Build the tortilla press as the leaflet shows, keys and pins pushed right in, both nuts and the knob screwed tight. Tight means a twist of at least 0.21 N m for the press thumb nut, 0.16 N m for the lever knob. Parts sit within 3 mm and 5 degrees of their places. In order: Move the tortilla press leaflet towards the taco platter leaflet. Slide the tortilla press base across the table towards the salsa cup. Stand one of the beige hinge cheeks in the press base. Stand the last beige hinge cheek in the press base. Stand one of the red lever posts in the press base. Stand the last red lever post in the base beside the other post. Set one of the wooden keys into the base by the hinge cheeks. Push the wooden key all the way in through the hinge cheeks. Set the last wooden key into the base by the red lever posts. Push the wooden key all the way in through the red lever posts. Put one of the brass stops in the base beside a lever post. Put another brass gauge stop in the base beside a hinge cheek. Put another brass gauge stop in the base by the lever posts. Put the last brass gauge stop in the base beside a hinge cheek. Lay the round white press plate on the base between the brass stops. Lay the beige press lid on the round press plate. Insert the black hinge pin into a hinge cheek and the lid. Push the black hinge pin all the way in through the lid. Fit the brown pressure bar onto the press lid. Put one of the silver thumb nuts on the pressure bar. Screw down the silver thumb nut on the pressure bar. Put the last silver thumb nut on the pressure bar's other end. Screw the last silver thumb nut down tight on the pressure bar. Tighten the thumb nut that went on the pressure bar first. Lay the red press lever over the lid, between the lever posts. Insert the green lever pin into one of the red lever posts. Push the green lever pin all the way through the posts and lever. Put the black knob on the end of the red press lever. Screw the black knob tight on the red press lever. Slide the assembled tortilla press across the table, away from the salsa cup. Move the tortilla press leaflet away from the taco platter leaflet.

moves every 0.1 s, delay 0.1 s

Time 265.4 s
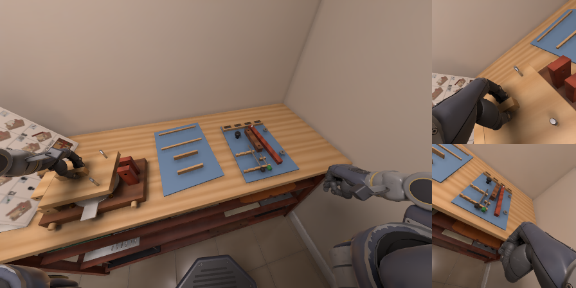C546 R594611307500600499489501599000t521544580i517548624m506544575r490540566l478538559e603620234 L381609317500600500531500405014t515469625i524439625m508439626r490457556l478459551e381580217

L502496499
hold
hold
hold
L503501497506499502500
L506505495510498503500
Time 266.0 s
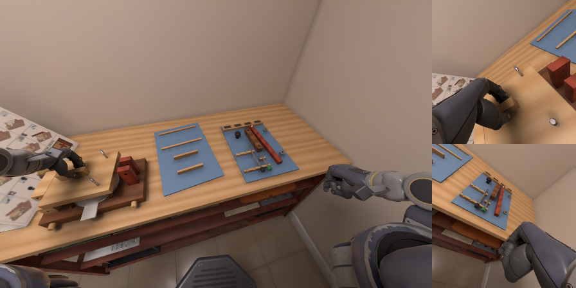C546 R594611307500600499489501599000t521544580i517548624m506544575r490540566l478538559e603619234 L381610317499600504531504405014t515469625i524439625m508439626r490457556l478459551e382582215

L506506494507499502500
L504505495
L502506496498500500500
L502505498495500499500
L500506501494500498500t502475490i498510497m498515492
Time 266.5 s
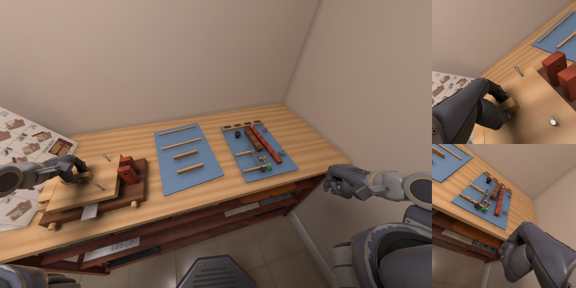C546 R594611307500600499489501599000t521544580i517548624m506544575r490540566l478538559e603620235 L383614316497600506532507405014t515469625i524439625m508439626r490457556l478459551e384586213

L499509503494500498500
L500511503495500498500e496496510
L500510502497500499500e498499506
L500505501e500501503
Le500500501
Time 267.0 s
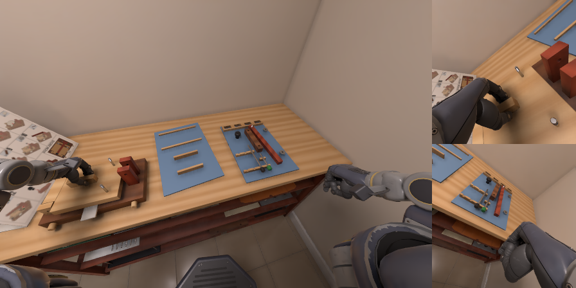C546 R594611307500600499489501599000t521544580i517548624m506544575r490540566l478538559e602620234 L382621317500600498532498405014t516469625i524439625m508439626r490457556l478459551e383586216

hold
hold
L501498498
L501502498500501500500t502481493i499507497m498512494
L501502498t500493498i500503499m499504498
Lt500501500i500499500m500499500
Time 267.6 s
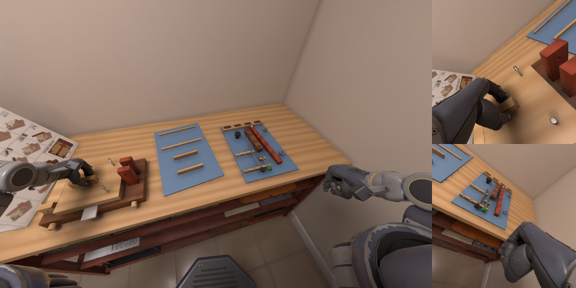C546 R594611307500600499489501599000t521544580i517548624m506544575r490540566l478538559e602620234 L382622317500600499531499405015t516469624i524439625m507440625r490457556l478459551e383587216

L501500498499500500500t500502500i500498500m501498500
Lt500503500i500497500m501497500
L501500499t500504500i500496500m500496500
Lt500504500i500494500m499494500r500501502l500500503
Lt499503500i500496500m499496500r500502506l500501503
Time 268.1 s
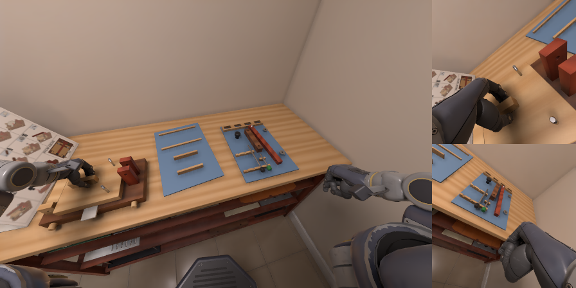C546 R594612307500600499489501599000t521544580i517548624m506544575r490540566l478538559e602620235 L382622317500600498531498405024t516473625i524434625m508434626r490457556l478459551e383587216

Lm499498500r500501504l501502506
Lt499500500l500501504
Lr500500502l500500503
Ll500500502
Lr500500502
Lr500500502
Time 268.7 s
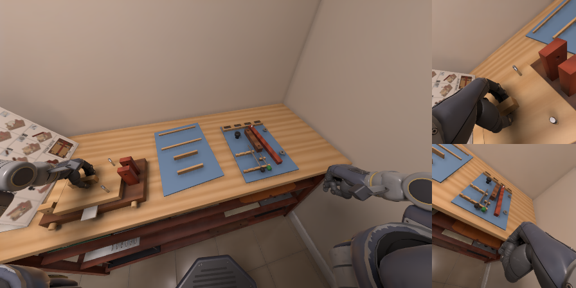C546 R594612307500600499489501599000t521544580i517548624m506544575r490540566l478538559e602620235 L382622317500600498531498405028t515475625i524431625m507431626r490459564l478460558e383587217

Lr500500502l501500501
Lr500500502
hold
L500500499r500501501l500500501
L499500499r500501501
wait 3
L502488499t500494500i500505500m500506500
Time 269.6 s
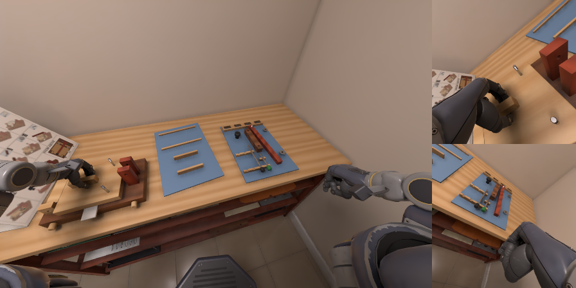C546 R594611307500600499489501599000t521544580i517548624m506544575r490540566l478538559e602620235 L382622317500600498531498405028t515475625i524431625m507431626r490460566l479461560e383587217

L506477500500501500500
L518471503501505500500t500494500i500505500m500506500
L531470505502509499500t500497499i500501500m500502499e493483510
L542468508502513499500t501490497i499505499m499506498r500500498l500500498
L548467510502514499500t502482494i499509497m499509496r500500497
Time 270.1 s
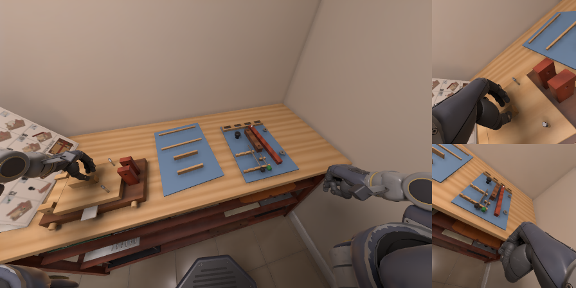C546 R594611307500600499489501599000t521544580i517548624m506544575r490540566l478538559e602620235 L389611319501600500524499403016t515468624i524437625m507438625r490460566l479461560e380581220

L553472511502515498500t500499500i500501500m500501500r500500501l500501500
L556479511502515498500t499508502m500496501r500500502l500500501e495489530
L558487511503515498500m500494503e498491533
L559494512503515498500e501495537
L560498512502515498500t500502501e502497539
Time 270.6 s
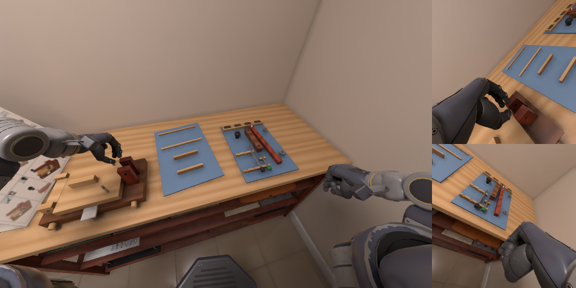C546 R594611307500600499489501599000t521544580i517548624m506544575r490540566l478538559e602620235 L418598326503600503496503400012t515466624i524439625m506439625r490460566l478461559e377574235

L560499512502514498500
L560499512503514499500
L559500512503514499500e513498546
L559500512503514498500e518497546
L559499512503515498500e522498546
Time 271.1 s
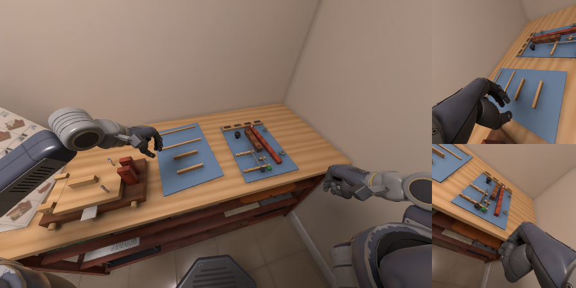C546 R594611307500600499489501599000t521544580i517548624m506544575r490540566l478538559e602620234 L454598335507600506467508406015t515468625i524438625m506438626r490460566l478461559e383572265

L559499512503515498500e524498544
L559500512503514498500e530498544
L559500513503514498500e534498542
L559499513503514498500e537500539
L559499512503514498500e538500535
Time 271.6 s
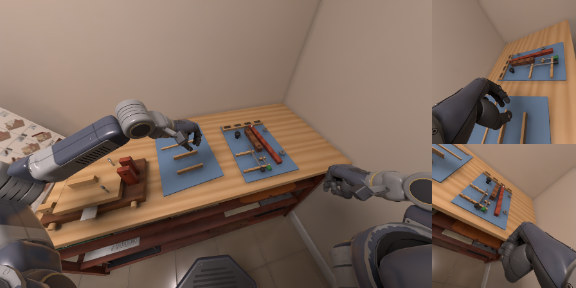C546 R594611307500600499489501599000t521544580i517548624m506544575r490540566l478538559e602620234 L487598343512599508443513419015t515468625i524438625m506438626r490460566l478461559e399571289

L558500512503514498500e541499532
L558503512503515498500e543504528
L557509512503515498500e545508524
L554518512503515498500e544511519
L550526512503515498500e543516514
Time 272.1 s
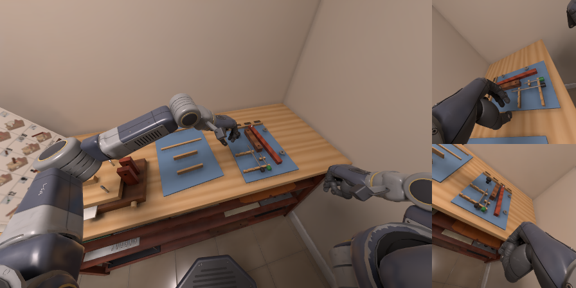C546 R594611307500600499489501599000t521544580i517548624m506544575r490540566l478538559e602620234 L520600350516598508423518439015t515468625i524438625m506438626r490460566l478461559e422573304

L545535511503515498500e539522508
L540541510503515498500e538524504
L536543508503514498500
L532541507503513498500
L523533506503509498500
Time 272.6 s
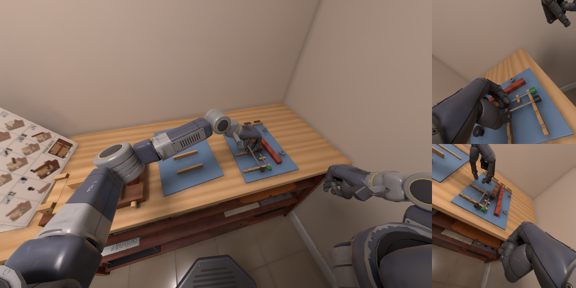C546 R594611307500600499489501599000t521544580i517548624m506544575r490540566l478538559e601620234 L542619356520598507410521461015t515468625i524438625m506438626r490460566l478461559e440582307

L514523504502506498500
L505511502501503499500
hold
hold
L499499499
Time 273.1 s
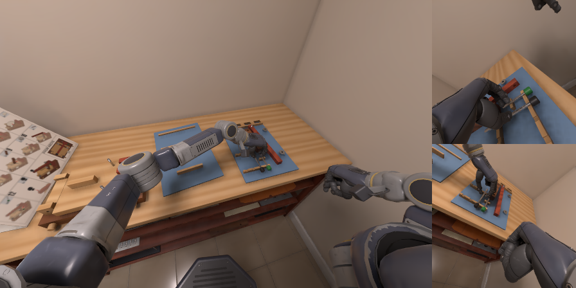C546 R594611307500600499489501599000t521544580i517548624m506544575r490540566l478538559e601620234 L550629358523597507407524472015t515468625i524438625m506438626r490460566l478461559e449588305

L499501499
L499507499500500499500
L498514500
L498517499
L498515499
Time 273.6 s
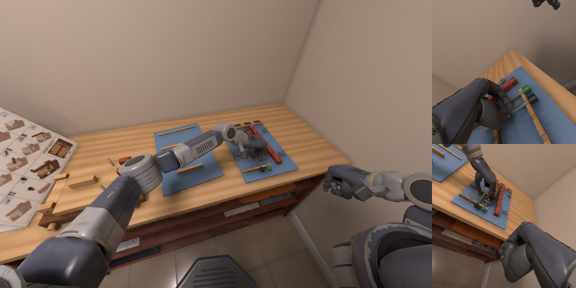C546 R594611307500600499489501599000t521544580i517548624m506544575r490540566l478538559e601620234 L550634358523597507407524472015t515468625i524438625m506438626r490460566l478461559e450592304

L499508499
hold
hold
Lt500495500i500502501m500505500
Lt500494500i500503501m500506500
Lt500494500i500504501m500506500
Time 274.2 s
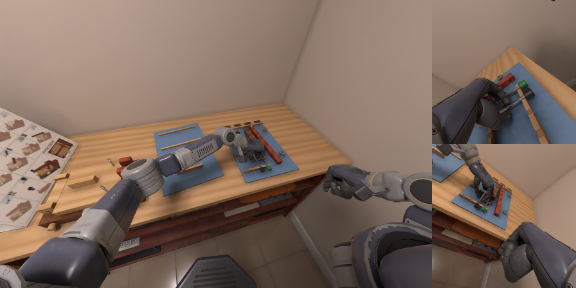C546 R594611307500600499489501599000t521544580i517548624m506544575r490540566l478538559e601620234 L549637358524597507407525472010t515466625i523441625m506441626r490460566l478461559e450593304

Lt500495500i500506500m500506500
Lt500500499i500507499m500501499
Lt500496499i500503499m500503498
Lt501490497i499503498m500505497r500500498l501500499
Lt502485495i498505497m500507497r500500497l501500497
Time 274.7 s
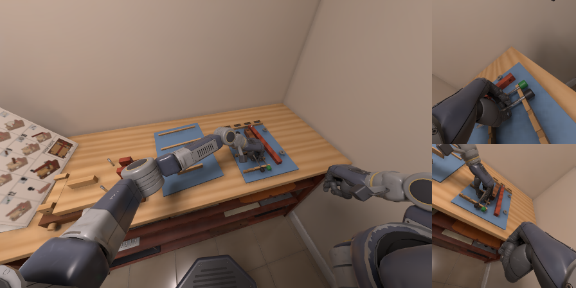C546 R594612307500600499489501599000t521544580i517548624m506544575r490540566l478538559e601620234 L550637358523597507407525472005t515464625i524445626m506444626r490460566l478461559e450593304

Li498506497
Lr500500497l501500497
Li499507498r500500497
Lt501487496l500500498
Lr500500497l500500498
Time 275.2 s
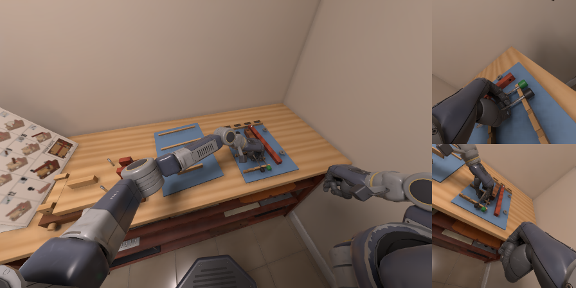C546 R594611307500600499489501599000t521544580i517548624m506544575r490540566l478538559e601620234 L549637358523597507407524472003t515462624i524444626m507444626r490460561l479460555e450593304

hold
Lr500499497l500499498
L498499499e499497501
hold
L498499499r499499498l500499499
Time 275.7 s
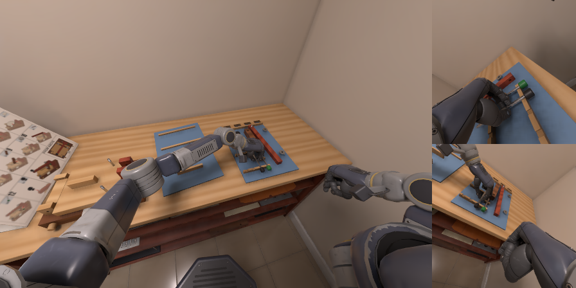C546 R594612307500600499489501599000t521544580i517548624m506544575r490540566l478538559e601620234 L549637358523597507407525472003t515462625i524444626m507444626r490459558l479460553e450592304

hold
hold
L499490497r500498499l500499499
L499481495
L502478487
L505481479
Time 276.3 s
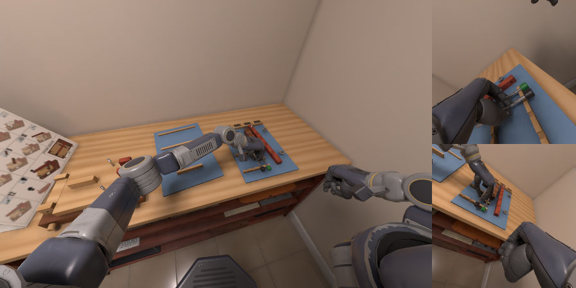C546 R594612307500600499489501599000t521544580i517548624m506544575r490540566l478538559e601620234 L549632357523597507407525471003t515462625i524444626m507444626r490457556l478458551e448590305

L506483474e492492503
L506485474e493491503
L505488478
L503491484
L501495491
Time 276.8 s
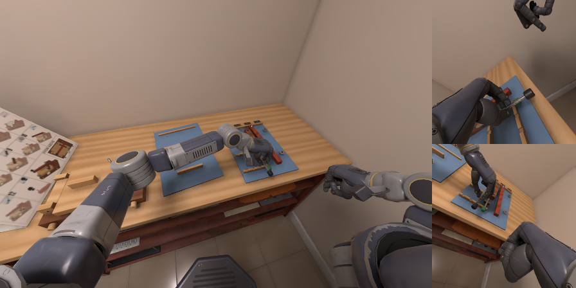C546 R594612307500600499489501599000t521544580i517548624m506544575r490540566l478538559e601620234 L553625345523597507407525472003t515462625i524444626m507444626r490457556l478458551e444586306

hold
L499499499500501500500
hold
hold
B500501501
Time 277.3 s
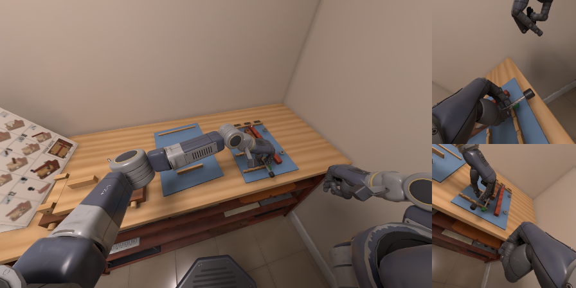C546 R594612307500600499489501599000t521544580i517548624m506544575r490540566l478538559e601620234 L553624344523597507407524472003t515462625i524444626m507444626r490457556l478458551e445586306

B499505508
B497513521
B495523535
B493532548
B490538559
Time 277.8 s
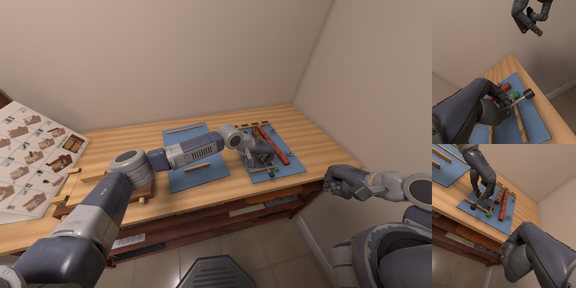C546 R593612307500600499489501599000t521544580i517548624m506544575r490540566l478538559e597620235 L552624344523597507407524472003t515462625i524444626m507444626r490457556l478458551e438586304

B489543566
B488545570
B488546571
B488544570
L500499498 B489541564
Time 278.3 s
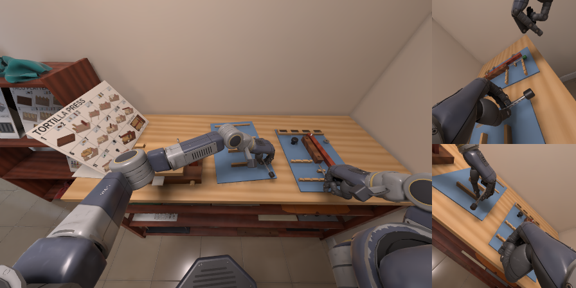C546 R594611307500600499489501599000t521544580i517548624m506544575r490540566l478538559e599620235 L553624344523597507407524472003t515462625i524444626m507444626r490457556l478458551e440586303

Lt502487495 B491535555
B494528543
B496519530
B498510516
hold
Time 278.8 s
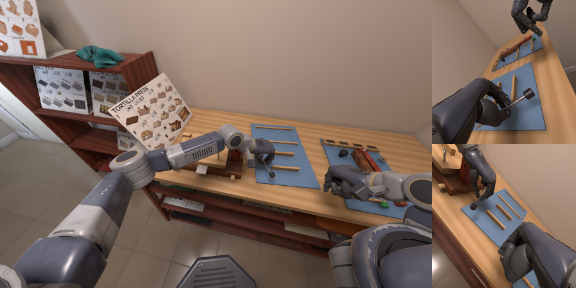C546 R594611307501600499489501599000t521544580i517548624m506544575r490540566l478538559e603620234 L554624344524597507407525472003t515462624i524444626m507444626r490457556l478458551e446586306

hold
hold
hold
hold
L493490498500501500500
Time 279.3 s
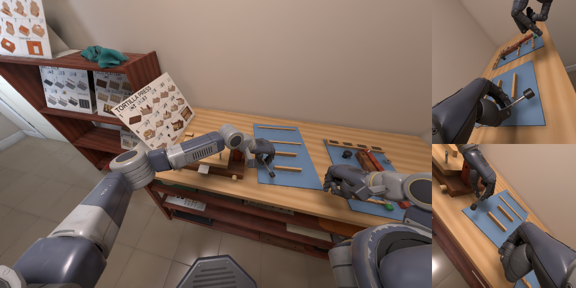C546 R594612307500600499489501599000t521544580i517548624m506544575r490540566l478538559e601620234 L553624344523597507407524472003t515462624i524444626m507444626r490457556l478458551e444586306

L489480497500502500500
L483469496500504500500
L478464496500505501500
L472462495500505501500e480483502
L467464494500505501500e476483500
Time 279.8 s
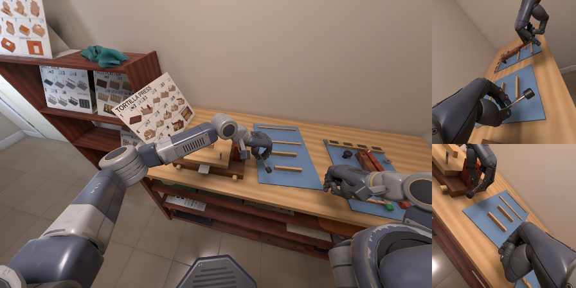C546 R594612307500600499489501599000t521544580i517548624m506544575r490540566l478538559e601620234 L545610342523597506405524478003t515462624i524444626m507444626r490457556l478458551e436580307

L462469493500506501500
L458476492500506501500
L454484492499506502500
L452491492499506502500e468503487
L451496491499506501500e467505484
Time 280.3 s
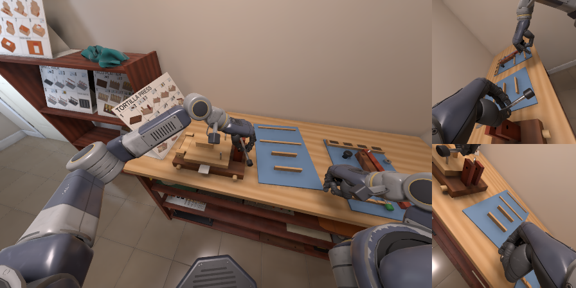C546 R594612307500600499489501599000t521544580i517548624m506544575r490540566l478538559e601620234 L523597339521598504403522488003t515462624i524444626m507444626r490457556l478458551e420579302

L450499491500505501500e468506482
L450500492500505501500e471507481
L451500492499505501500e473508480
L451500491499506501500e476507480
L450501491499506502500e477506479
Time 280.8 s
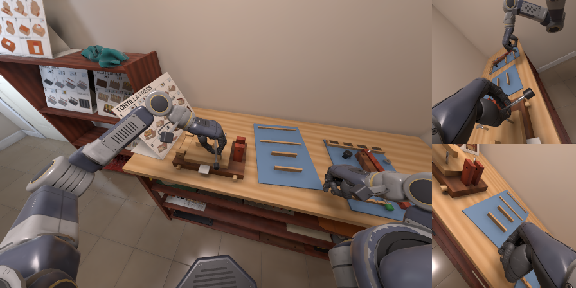C546 R594611307500600499489501599000t521544580i517548624m506544575r490540566l478538559e602620234 L497597334520598502402520498003t515462624i524444626m507444626r490457556l478458551e404582290

L451504492500505502500e479506478
L452508492500505501500e481509477
L454515492499506501500e484510478
L457522493499506502500e488512479
L462529494500506502500e491514480
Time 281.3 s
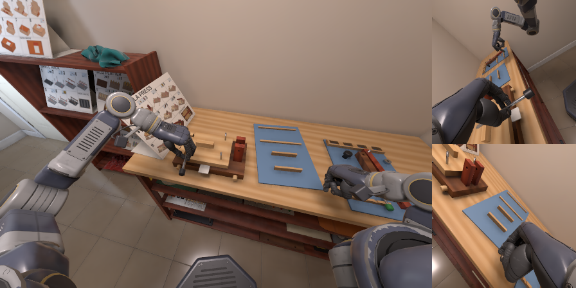C546 R594611307500600499489501599000t521544580i517548624m506544575r490540566l478538559e602620234 L473601330518598500402518507003t515462624i524444626m507444626r490457556l478458551e396586280

L467534494500506501500e494516481
L474535495499505501500e497515484
L479533496499504501500e499512488
L485526497500503501500
L490517498500502501500
